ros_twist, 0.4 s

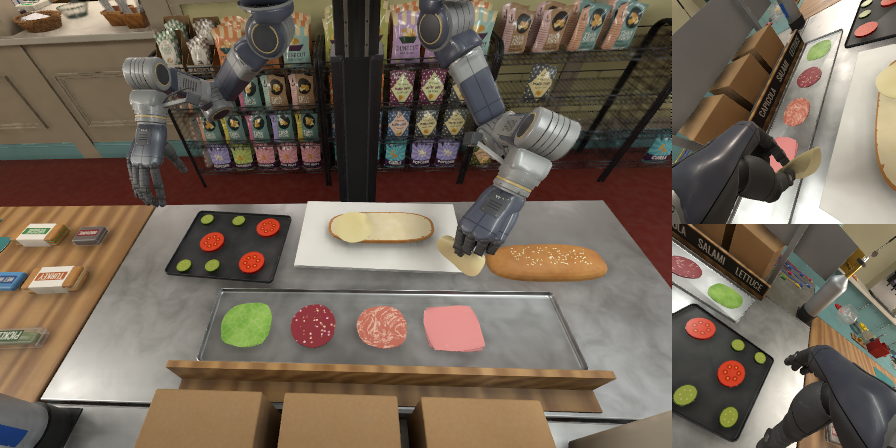R 399 -434 156, 0 0 -100, 100 -9 0, 96, tips 15 -12 123, 21 106 124, 4 106 125, -13 107 122, -28 104 102. L 556 214 119, 0 0 -100, -72 69 0, 0, tips 17 -41 123, 17 -58 124, 7 -45 63, -10 -43 55, -22 -42 51. Base. Camera 941 6 617, -67 -7 -74, -5 100 -5

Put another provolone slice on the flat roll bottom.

right_twist: {linear: {x: 0.000, y: 0.000, z: 0.000}, angular: {x: 0.00, y: 0.00, z: 0.00}}
right_gripper: {position: 0.096}
right_thumb: {thumb_x: 0.000, thumb_y: 0.000, thumb_z: 0.000}
right_index: {index_x: 0.000, index_y: 0.000, index_z: 0.000}
right_middle: {middle_x: 0.000, middle_y: 0.000, middle_z: 0.000}
right_ring: {ring_x: 0.000, ring_y: 0.000, ring_z: 0.000}
right_little: {little_x: 0.000, little_y: 0.000, little_z: 0.000}
left_twist: {linear: {x: -0.139, y: -0.194, z: -0.003}, angular: {x: 0.00, y: -0.01, z: -0.61}}
left_gripper: {position: 0.000}
left_thumb: {thumb_x: 0.000, thumb_y: 0.000, thumb_z: 0.000}
left_index: {index_x: -0.002, index_y: -0.004, index_z: 0.003}
left_middle: {middle_x: 0.000, middle_y: 0.000, middle_z: 0.000}
left_ring: {ring_x: 0.000, ring_y: 0.000, ring_z: 0.000}
left_little: {little_x: 0.000, little_y: 0.000, little_z: 0.000}
cmd_vel: {linear: {x: 0.000, y: 0.000}, angular: {z: 0.000}}
